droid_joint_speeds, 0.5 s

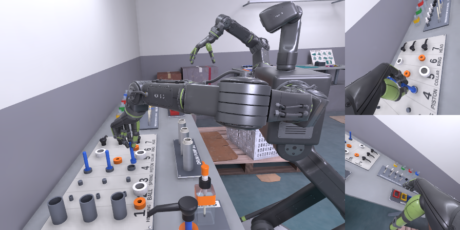R joints 21 118 23 113 117 -84 31, 329 -344 334, 0 0 -100, 100 0 0, 96, tips 15 -12 123, 21 106 124, 4 106 125, -13 107 122, -28 104 102. L joints 111 50 -109 92 97 -50 11, 568 212 101, -1 0 -100, -86 51 1, 3, tips 16 -37 124, 24 -55 126, 6 -55 126, -10 -40 62, -21 -39 56. Torso joints 341. Base. Camera 313 822 413, 16 -94 -31, -99 -15 -4

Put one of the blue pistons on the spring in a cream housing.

[0.00, 0.00, 0.00, 0.00, 0.00, 0.00, 0.00, 0.00, 0.000, 0.000, 0.000, 0.000, 0.000, 0.000, 0.000, 0.000, 0.000, 0.000, 0.000, 0.000, 0.000, 0.000, 0.000, 0.44, 0.31, 0.00, 0.68, -0.02, -0.29, 0.41, 1.00, 0.001, -0.009, -0.004, -0.001, 0.004, -0.001, -0.001, 0.004, -0.002, 0.000, -0.002, -0.008, -0.002, -0.002, -0.007, 0.001, 0.000, 0.000, 0.000]
